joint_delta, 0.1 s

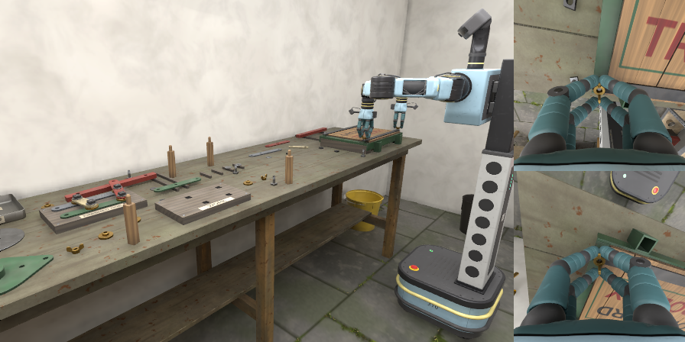R joints 76 53 -79 112 -98 93 129, 440 -196 915, 1 0 -100, -33 94 0, 0, tips 18 -7 131, 19 7 131, -19 7 131, -19 -7 131. L joints 93 54 -98 112 -91 84 -24, 441 197 916, 0 0 -100, 14 -99 0, 0, tips 18 7 131, 19 -7 130, -19 -7 130, -19 7 130. Torso joints 676. Base. Camera -386 1779 1262, 68 -67 -30, -70 -71 0

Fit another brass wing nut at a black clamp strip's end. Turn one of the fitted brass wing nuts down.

R499500499499499499501500t500499500i500499500m500499500r500499500 L499499499499499499497500t500501500i500501500m500501500r500501500 B500500500
